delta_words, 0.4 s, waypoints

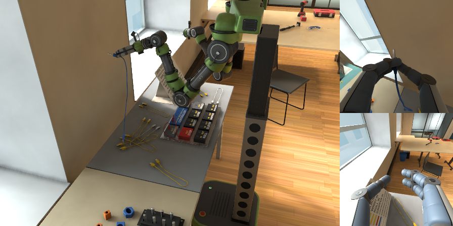R 143 804 2349, 15 35 93, 99 -9 -12, 24, tips 0 -21 145, 12 20 147, -12 20 147. L -290 652 1593, -93 24 -28, -17 39 90, 0, tips 0 9 143, 12 2 140, -12 -15 146. Base. Camera 1313, -1 55 84, 100 2 0

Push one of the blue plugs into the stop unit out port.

R right 0 open 1t500500500i500500499m500500500 L right 0t500482491i500505497m500529485 B500500500
